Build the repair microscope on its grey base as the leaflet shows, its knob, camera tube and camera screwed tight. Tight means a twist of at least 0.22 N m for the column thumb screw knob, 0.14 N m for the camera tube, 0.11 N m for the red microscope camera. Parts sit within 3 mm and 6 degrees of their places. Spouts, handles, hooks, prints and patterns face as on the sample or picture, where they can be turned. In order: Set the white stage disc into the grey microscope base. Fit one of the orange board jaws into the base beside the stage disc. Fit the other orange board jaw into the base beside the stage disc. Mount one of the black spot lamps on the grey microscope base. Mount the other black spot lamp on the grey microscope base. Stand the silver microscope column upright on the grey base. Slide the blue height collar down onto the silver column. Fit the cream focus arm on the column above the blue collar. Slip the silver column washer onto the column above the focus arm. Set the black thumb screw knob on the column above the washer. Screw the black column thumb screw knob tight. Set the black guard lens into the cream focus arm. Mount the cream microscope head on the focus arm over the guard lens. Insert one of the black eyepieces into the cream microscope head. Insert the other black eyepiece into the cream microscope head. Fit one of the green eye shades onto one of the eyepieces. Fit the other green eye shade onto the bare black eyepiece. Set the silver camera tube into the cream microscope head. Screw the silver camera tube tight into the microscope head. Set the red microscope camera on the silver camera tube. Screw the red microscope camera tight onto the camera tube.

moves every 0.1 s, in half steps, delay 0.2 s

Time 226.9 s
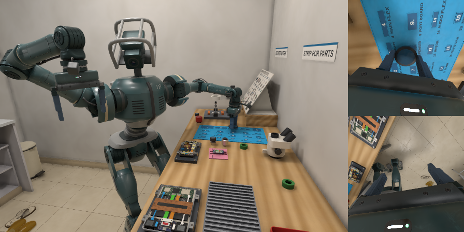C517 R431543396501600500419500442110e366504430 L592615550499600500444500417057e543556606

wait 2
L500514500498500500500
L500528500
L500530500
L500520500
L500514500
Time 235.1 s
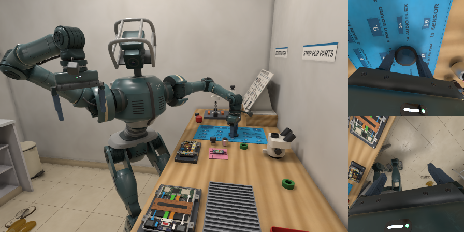C517 R431543396501600500419500442110e366504431 L587622531500600502444502417057e556554597

hold
hold
L500502500500500500518
hold
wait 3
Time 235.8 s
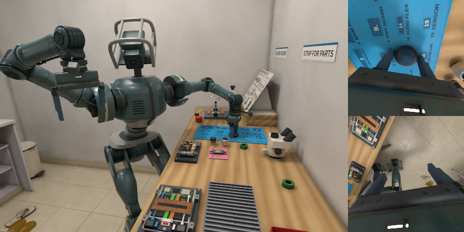C517 R431543396501600500419500442110e366504431 L587622531500600502444502417068e556554597

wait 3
L500490498
L499476496e496510503
L500456498
L498446498500500500508
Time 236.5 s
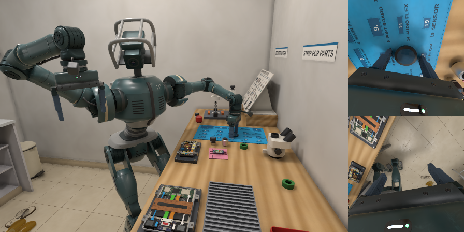C517 R431543396501600500419500442110e366504431 L587621531500600502444501417075e556554597

L498454500498500500500
L500468502
L502480502498500500500
L502488500
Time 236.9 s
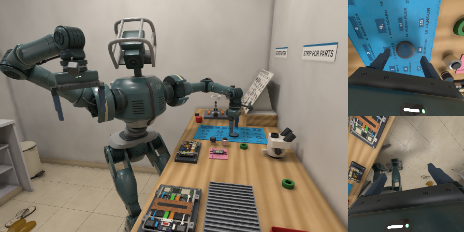C517 R431543396501600500419500442110e366504431 L587612530500600501444501417083e555555598

hold
L500498500
hold
hold
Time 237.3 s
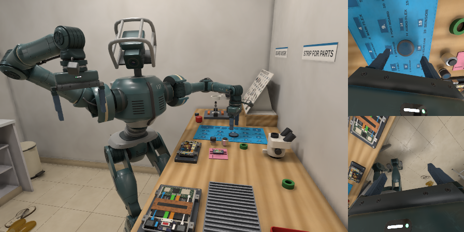C517 R431543396501600500419500442110e366504431 L587609531500600500444500417083e555555598

hold
L500520502498500500500
L500542502
L500554502498500498500
L502550500
L500540500
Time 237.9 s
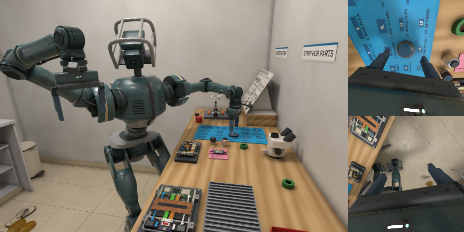C517 R431543396501600500419500442110e366504431 L587613531500600499444499417083e554555599

L500530500
L500516500
hold
hold
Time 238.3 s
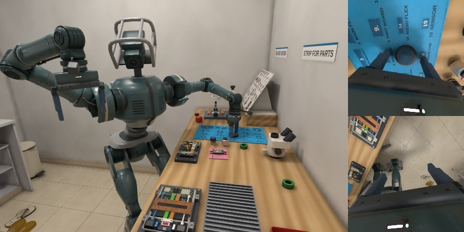C517 R431543396501600500419500442110e366504431 L587621531501600499444499417083e555554598

L500502500500500500460
L500502500500500500460
L500500500500502500460
L500500500500500500460e498510500
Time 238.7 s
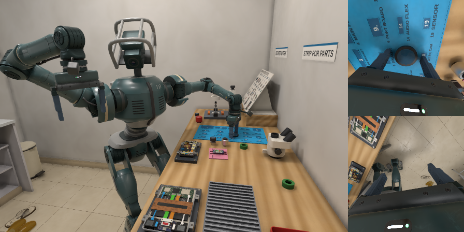C517 R431543396501600500419500442110e366504431 L587622531501600499444500417076e555554598

L500502500498500500460e498508500
L500502500498500500490
L500502500500500500490
L500502500500500500490
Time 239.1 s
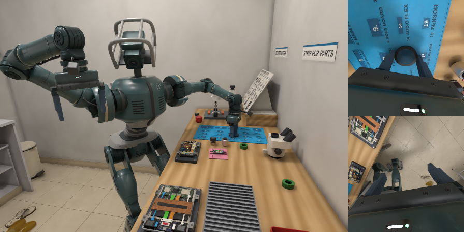C517 R431543396501600500419500442110e366504431 L587622531501600499443499418057e555555598

hold
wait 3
L500484500
L501466504
L506456519
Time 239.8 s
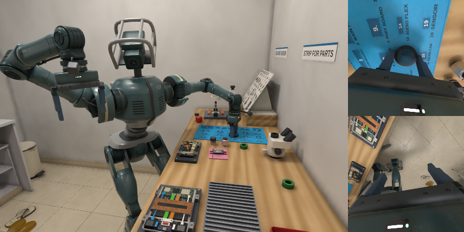C517 R431543396501600500419500442110e366504431 L587622531501600499444499417057e555555598

L510460539500500502500
L517482564502500502500e461510529
L521504579502500502500
L516512568
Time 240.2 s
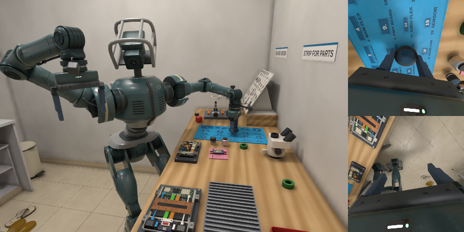C517 R431543396501600500419500442110e366504431 L588614535500600498443499418057e551555601

L511508545
L507504523502500500500
L505502513
L501502506
